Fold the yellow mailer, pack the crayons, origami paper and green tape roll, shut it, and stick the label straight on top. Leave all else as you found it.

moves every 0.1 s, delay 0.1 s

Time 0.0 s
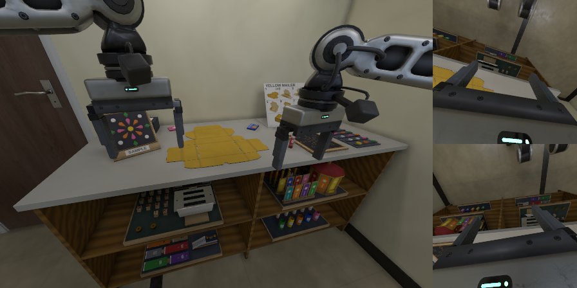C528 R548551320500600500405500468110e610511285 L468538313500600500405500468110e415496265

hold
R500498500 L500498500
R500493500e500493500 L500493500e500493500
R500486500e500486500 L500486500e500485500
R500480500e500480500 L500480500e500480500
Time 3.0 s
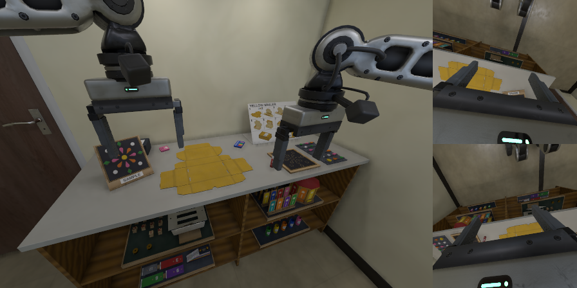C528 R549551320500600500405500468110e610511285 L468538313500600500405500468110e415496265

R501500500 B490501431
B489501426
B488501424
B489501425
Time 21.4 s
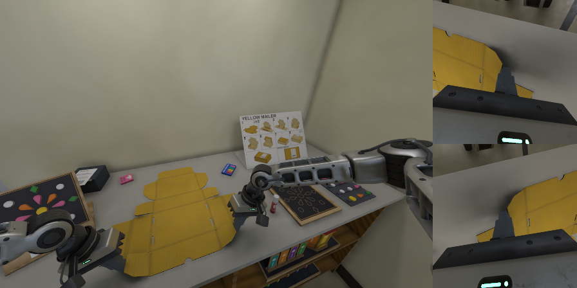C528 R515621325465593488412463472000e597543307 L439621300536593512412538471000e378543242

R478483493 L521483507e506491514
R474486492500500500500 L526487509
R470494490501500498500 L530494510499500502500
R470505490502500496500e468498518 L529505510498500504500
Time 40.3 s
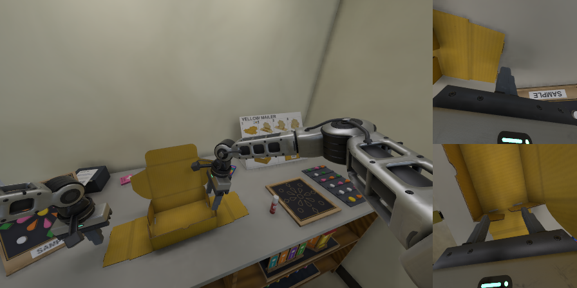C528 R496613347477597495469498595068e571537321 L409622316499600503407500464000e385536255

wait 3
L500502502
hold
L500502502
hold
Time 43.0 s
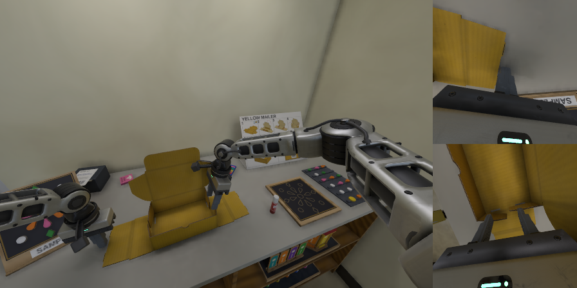C528 R496613345478597492469501595053e570537321 L410628317499600503406500465000e387538257

L507504503
L508503503
L508502503
L505496502501500497500
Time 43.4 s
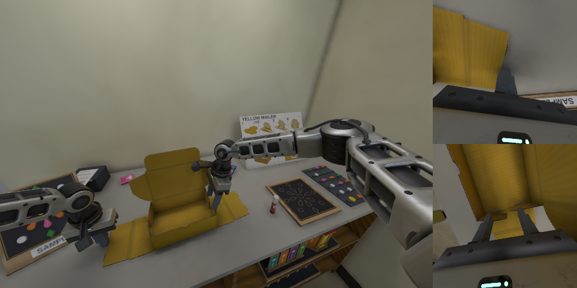C528 R496613346478597492469501595053e570537321 L411628318498600503406499465000e388538258

L506489503502500494500
L509481504503500492500
L513478506503500492500
L518479508503500492500
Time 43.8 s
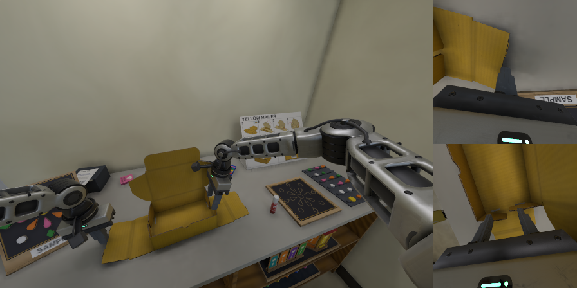C528 R497613346478597492469501595053e570537321 L412622318506600506407508465000e385536255

L524482510503501492500
L530490511502501493500
L534499512e510498514
L528506511500500498500
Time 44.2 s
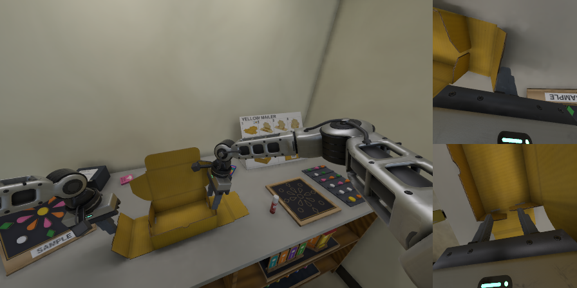C528 R497613345478597492469501595053e570537320 L422617322514599509407516466000e387535257

L520511509
L508522503
L497529500500500499500
L495527498
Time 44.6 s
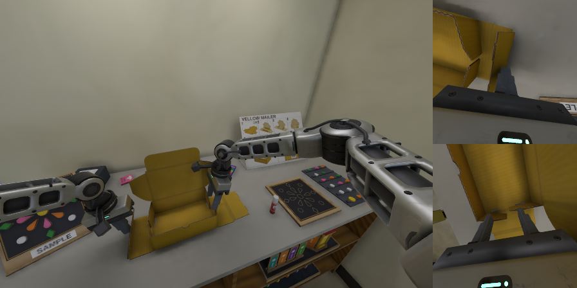C528 R496613346478597492469501595053e570537321 L426624323515598509408517466000e389539260

L499520500
L504513501
L506507502500500499500
L507498503503500493500
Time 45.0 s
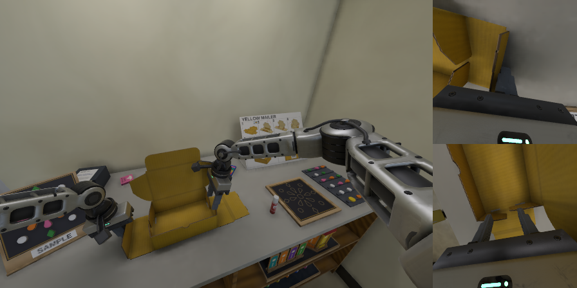C528 R497613346478597492469501595053e570537321 L426628323515598509408517466000e390542261

L508491503506500487500
L510484504508500483500
L513482505508500482500e487505480
L515482506508500481500e490507483
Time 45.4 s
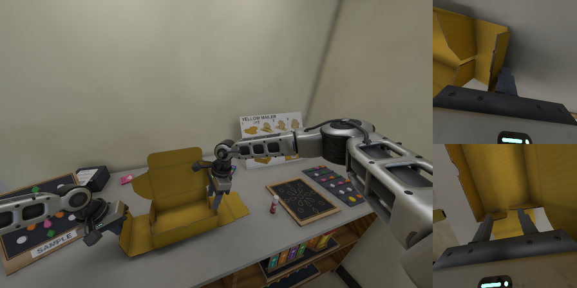C528 R497613346479597492469501595053e571537321 L427623324534592518413538467000e384544253

L517483507508500481500
L519484508508500481500
L519487507508500482540
R502514500501500499500 L512493505505499489540
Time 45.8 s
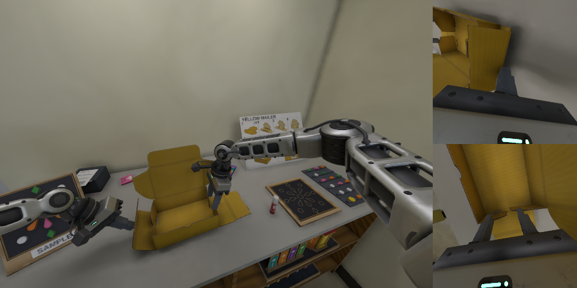C528 R497614346478597493469500595052e570537321 L433616326556578528427562473009e381549247

L506499503502500495540
L502500502500500499522
L500500501
L500500501500500500500
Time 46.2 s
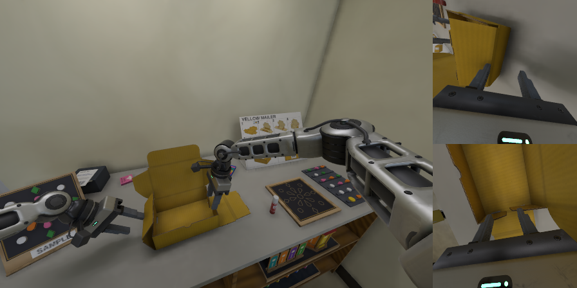C528 R496613346478597493469500595052e570537321 L434616326559576529429565473060e381550246

L503500502501499500500
L516500507504496500500
L528499512508493502500
L529498512509491506500e505482514
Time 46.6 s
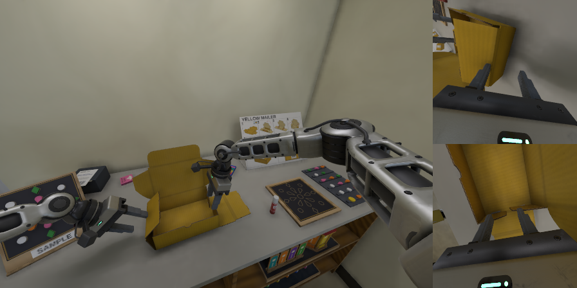C528 R496613346478597493469500595052e570537321 L440615329556574537430566474060e381549247

L523498509507491509497e508470520
L522498507505494511500e511472522
L514501506503494514495e512484521
L508503506503494516500e511494518
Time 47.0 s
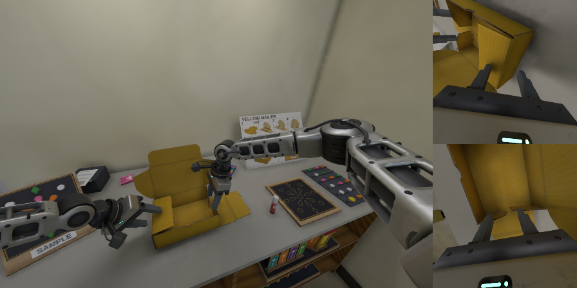C528 R496613346478597493469500595052e570537321 L448613331539578549423557472053e385539255

L503505505502495518495e511500517
L499507504501496519500e513501518
L498510503501496519495
L498512503500497519500
